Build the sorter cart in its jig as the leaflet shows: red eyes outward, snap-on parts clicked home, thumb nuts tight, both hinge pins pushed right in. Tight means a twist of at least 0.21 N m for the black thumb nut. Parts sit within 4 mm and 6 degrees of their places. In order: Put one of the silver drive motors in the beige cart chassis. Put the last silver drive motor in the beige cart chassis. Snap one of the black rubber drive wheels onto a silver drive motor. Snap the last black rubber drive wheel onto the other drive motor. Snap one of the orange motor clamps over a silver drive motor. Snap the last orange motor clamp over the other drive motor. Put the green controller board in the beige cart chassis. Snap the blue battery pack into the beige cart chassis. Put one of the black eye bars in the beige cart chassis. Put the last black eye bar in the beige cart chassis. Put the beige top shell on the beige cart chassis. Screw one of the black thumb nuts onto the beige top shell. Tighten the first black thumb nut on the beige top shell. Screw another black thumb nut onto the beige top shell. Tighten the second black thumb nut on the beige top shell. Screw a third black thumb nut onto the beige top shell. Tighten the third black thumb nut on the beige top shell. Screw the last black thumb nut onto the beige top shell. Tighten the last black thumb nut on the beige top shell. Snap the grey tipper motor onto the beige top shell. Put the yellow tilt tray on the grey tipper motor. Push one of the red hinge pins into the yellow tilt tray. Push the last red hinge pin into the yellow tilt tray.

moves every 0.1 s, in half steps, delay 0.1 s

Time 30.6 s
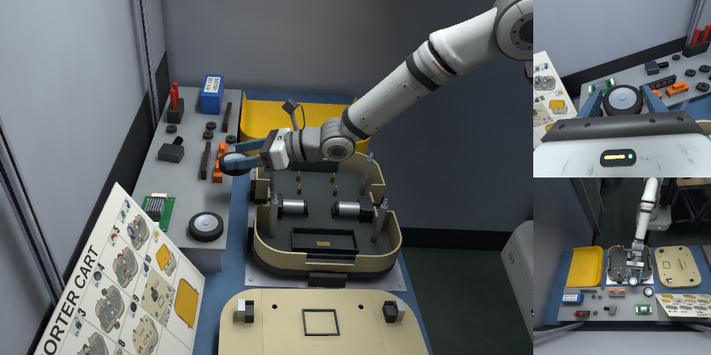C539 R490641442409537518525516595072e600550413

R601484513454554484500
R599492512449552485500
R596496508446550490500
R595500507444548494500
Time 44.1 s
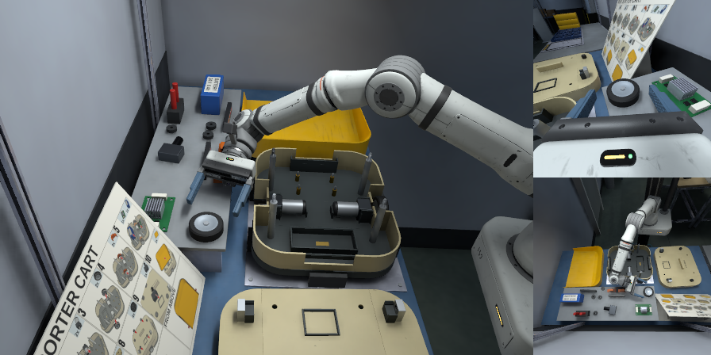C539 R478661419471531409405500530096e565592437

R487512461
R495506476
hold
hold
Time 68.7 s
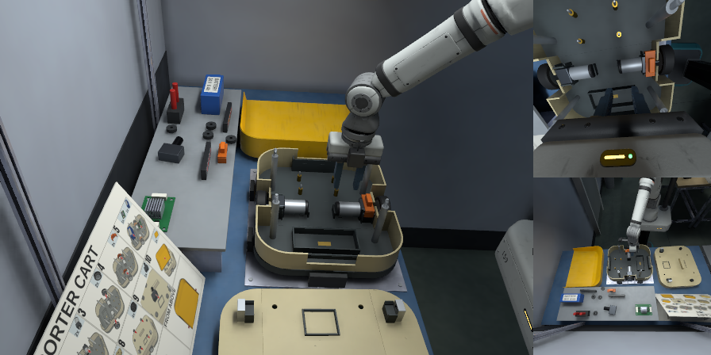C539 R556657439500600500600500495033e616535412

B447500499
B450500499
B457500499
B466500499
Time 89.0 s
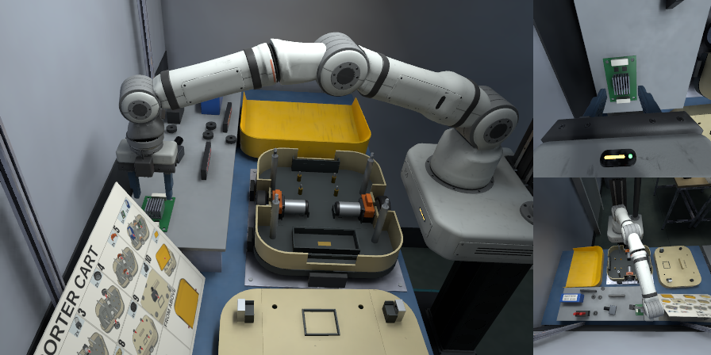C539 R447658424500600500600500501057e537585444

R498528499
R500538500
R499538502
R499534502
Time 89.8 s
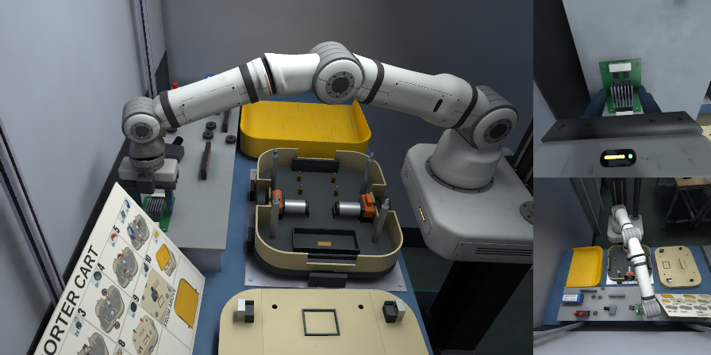C539 R447669424500600500600500501057e535590444

hold
hold
R501500498500500500460
R501502498500500500460
R500502500500500500460
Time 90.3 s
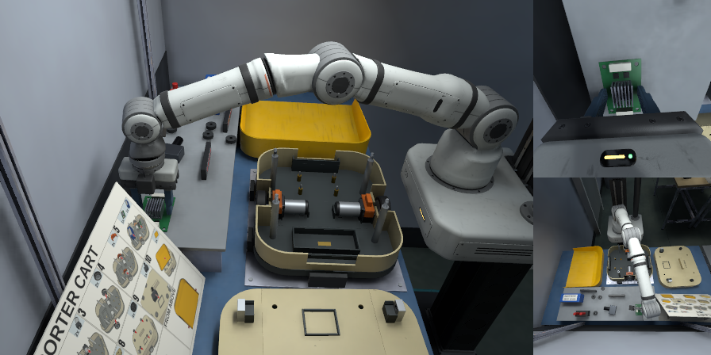C539 R447669423500600500600500501050e535590444

R500500500500500500460
R502498501500500500464
hold
hold
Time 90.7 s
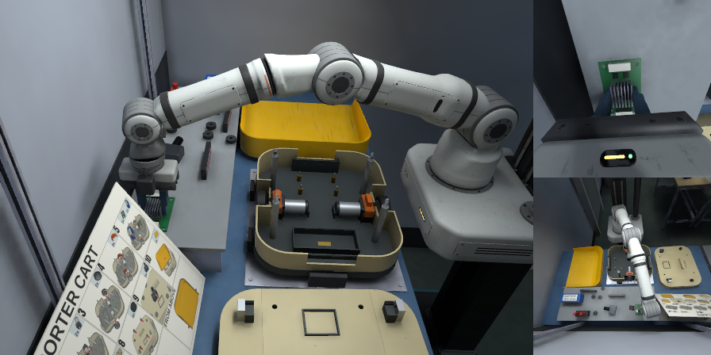C539 R447670423500600500600500501033e535590444

R500496500
R502476501
R509454505
R535432519500506500500
R561424534500512500500
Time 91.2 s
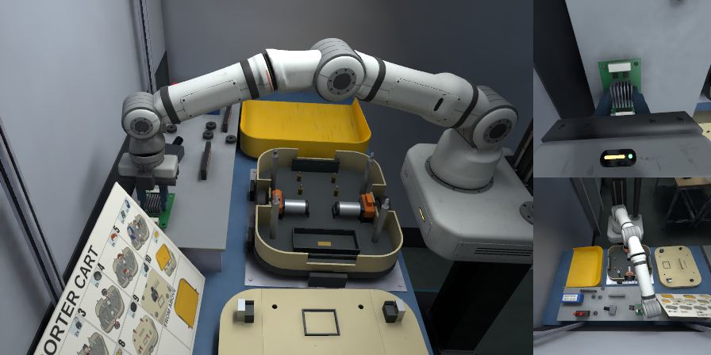C539 R447665424500600500600500501033e536587444

R585426545500522500500
R598438550501532498500
R605452554501542498500
R607460555501550498500
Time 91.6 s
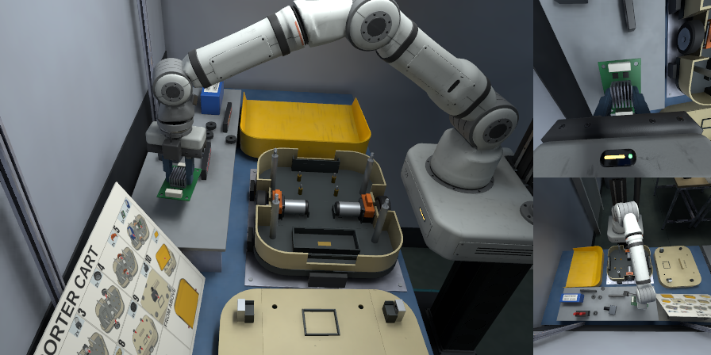C539 R463651432499600500599501485033e550561449

R606468552501556498500
R604474551501558498500
R605482554500560500500
R607488555500560500500
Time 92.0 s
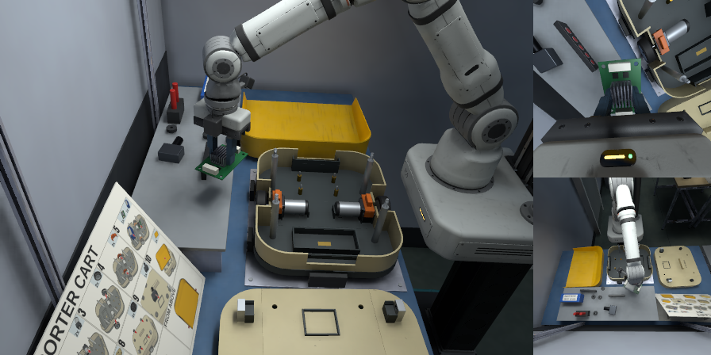C539 R485644443500600500586500449033e567542455

R608494553500560500500
R606502552499558497500
R606510552499558497500
R606518552501558498500
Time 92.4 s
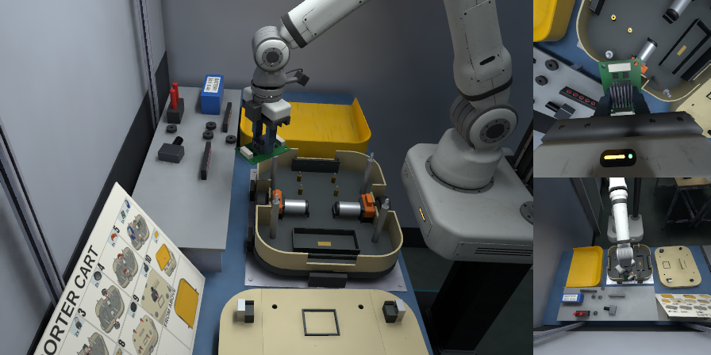C539 R508643454499600500557500418033e584531461

R604530551500556500500
R601544549500552500500
R591564546501542498500
R579580539501532498500
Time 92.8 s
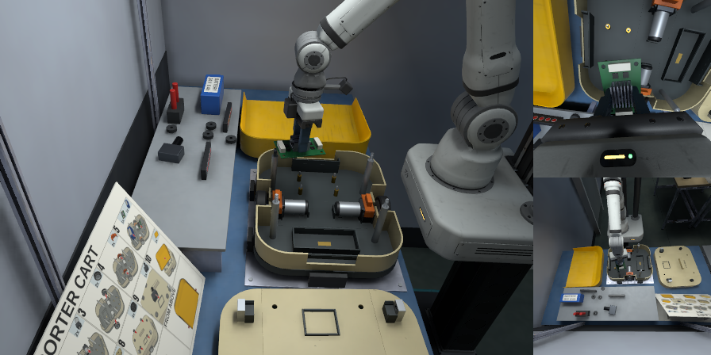C539 R529649465499600500520500402033e597526465

R556590527500522500500
R534588517500514500500
R514572508
R503550502
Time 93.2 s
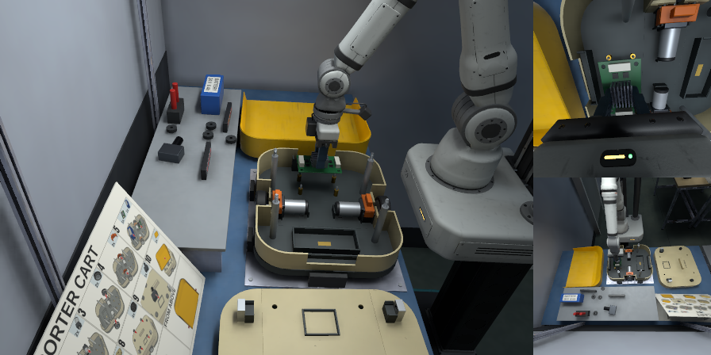C539 R542667471500600500502500400033e590528468

R500524500
hold
hold
R500498500
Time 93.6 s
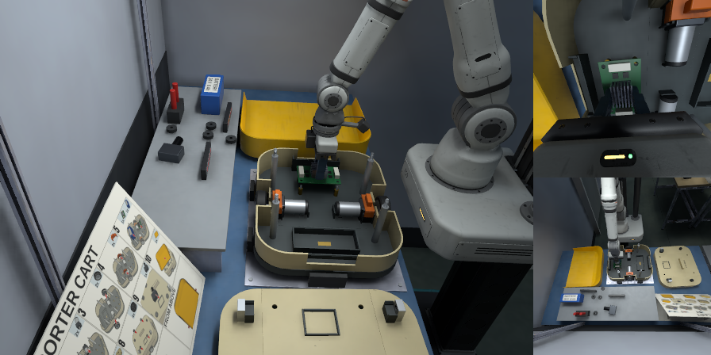C539 R542674471500600500502500400033e584531468

hold
R501502498500502500500
R502506497498502499500
R502516497498502499500
R501522498
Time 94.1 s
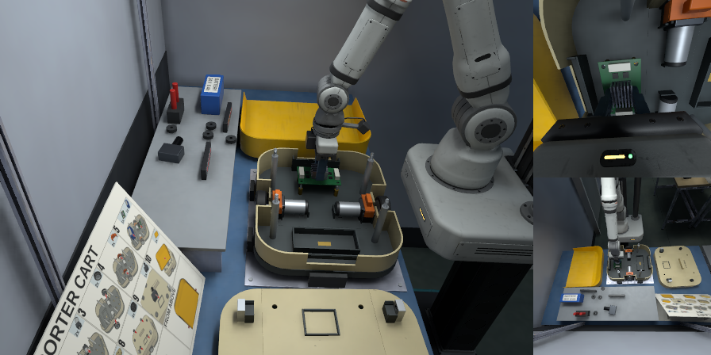C539 R543675471500600500501500400033e583532468

R503518499
hold
hold
R500498500
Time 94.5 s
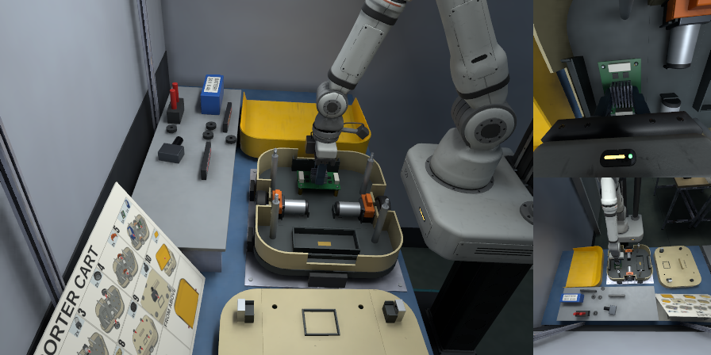C539 R543678471500600500500500400033e580533468

hold
hold
R500508500
R500516500
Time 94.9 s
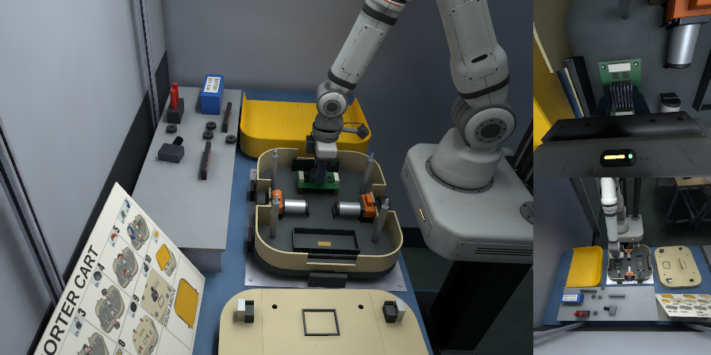C539 R543678471500600500500500400033e580533468

R500514500
hold
hold
R500506500500500500516
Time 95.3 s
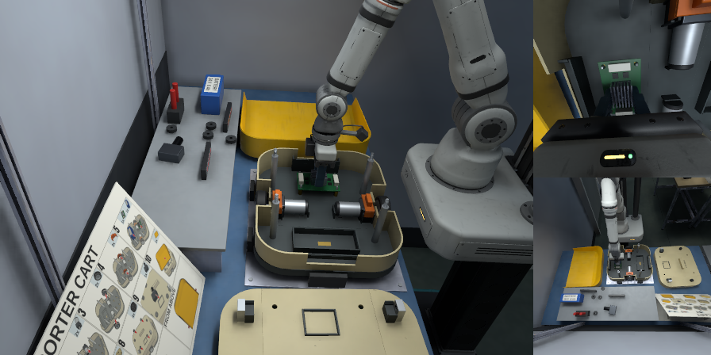C539 R543679471500600500500500400033e578534468

hold
hold
R500500500
hold
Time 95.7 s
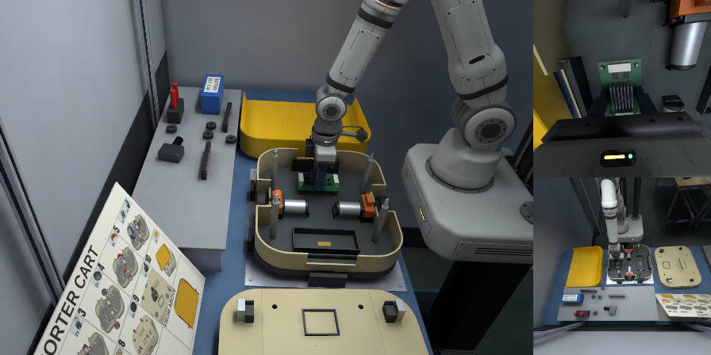C539 R543680471500600500500500400049e577535468

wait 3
R500476500
R498454503
R488444514500498500500
R472450530500496500529
